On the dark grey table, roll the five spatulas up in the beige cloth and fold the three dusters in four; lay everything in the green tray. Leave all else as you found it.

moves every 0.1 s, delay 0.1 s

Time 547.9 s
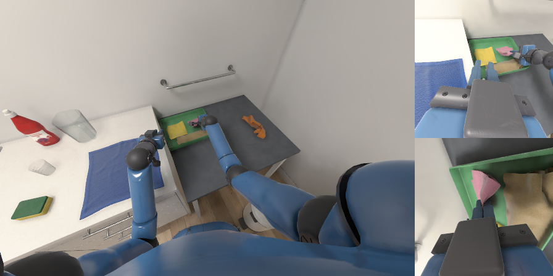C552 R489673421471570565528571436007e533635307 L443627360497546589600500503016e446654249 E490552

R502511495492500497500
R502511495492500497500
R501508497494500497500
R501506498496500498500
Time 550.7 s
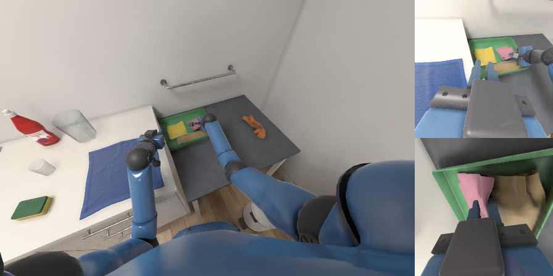C552 R490678417475580555533560427022e532633310 L443627360497546589600500503016e446654249 E490552

R503489492
R503488492
R504488493
R504489493
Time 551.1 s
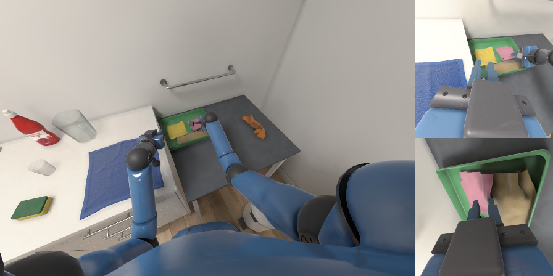C552 R491673414475580555533560427022e533635307 L443627360497546589600500503016e446654249 E490552

R503488496
R502486499
R502486500
R502486500
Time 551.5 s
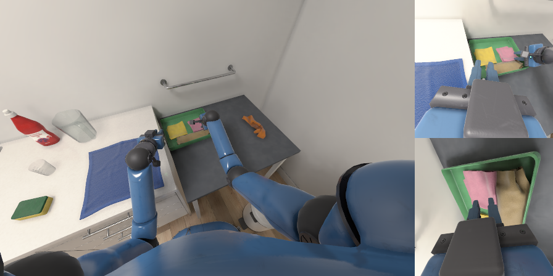C552 R493668412475580555533560427022e533636306 L443627360497546589600500503016e446654249 E490552

R502486499
R502485500
R503486500
R503486500
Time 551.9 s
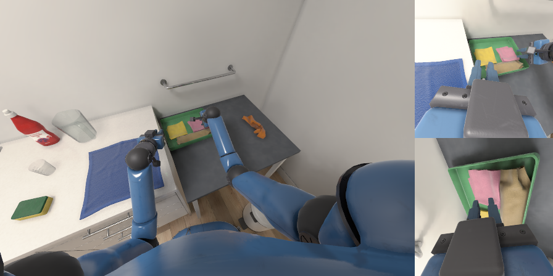C552 R493662412475580555533560427022e533636307 L443627360497546589600500503016e446654249 E490552

R502489499
R501492499
hold
R500499500
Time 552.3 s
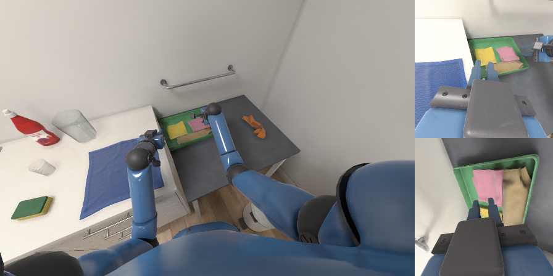C552 R494657412475580555533560427022e534635308 L443627360497546589600500503016e446654249 E490552

hold
hold
R508498502500500499519
R518497505499499497500
R528495508499499496500
